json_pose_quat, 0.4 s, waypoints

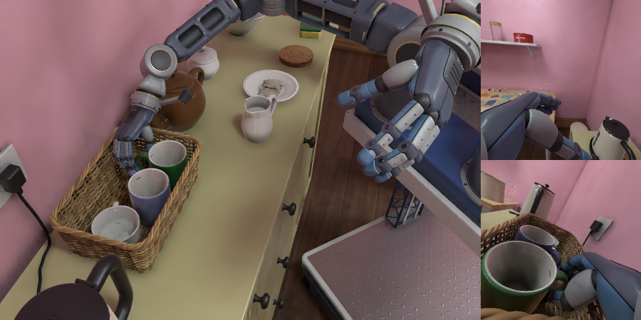R 782 -281 66, 6 43 -90, 92 33 22, 25, tips 12 21 104, 18 57 105, 3 60 105, -10 59 102. L 648 164 451, 74 -31 -59, -41 -91 -5, 81, tips 13 10 103, 18 -89 104, 3 -89 105, -11 -90 102. Camera 922 431 762, -33 -63 -70, -88 47 0
{"right": {"position": [0.782, -0.281, 0.066], "rotation": [0.096, -0.543, -0.810, -0.200], "gripper": 0.025, "thumb": [0.012, 0.021, 0.104], "index": [0.018, 0.057, 0.105], "middle": [0.003, 0.060, 0.105], "ring": [-0.010, 0.059, 0.102]}, "left": {"position": [0.648, 0.164, 0.451], "rotation": [0.075, 0.870, -0.199, 0.444], "gripper": 0.081, "thumb": [0.013, 0.010, 0.103], "index": [0.018, -0.089, 0.104], "middle": [0.003, -0.089, 0.105], "ring": [-0.011, -0.090, 0.102]}}

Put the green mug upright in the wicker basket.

{"right": {"position": [0.781, -0.285, 0.081], "thumb": [0.013, 0.021, 0.105], "index": [0.018, 0.058, 0.105], "middle": [0.003, 0.059, 0.105]}}
